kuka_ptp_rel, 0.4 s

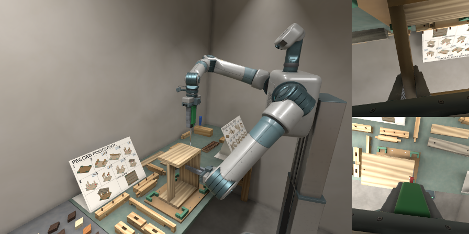R joints 106 13 -103 104 103 -77 109, 528 29 429, 0 0 -100, -35 -94 -1, 42. L joints 41 26 -115 98 -65 -80 -61, 534 28 150, 94 -35 1, 35 94 0, 18. Torso joints 930. Base. Camera 305 1106 823, 27 -91 -31, -96 -28 1

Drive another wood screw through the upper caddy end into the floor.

R: PTP_REL {A1 -0.40, A2 -0.36, A3 -1.57, A4 -0.02, A5 -0.72, A6 1.59, A7 0.10}
R: GRIP(31.5)
L: PTP_REL {A1 0.04, A2 0.03, A3 0.01, A4 0.13, A5 0.05, A6 -0.01, A7 -0.09}
L: GRIP(0.0)
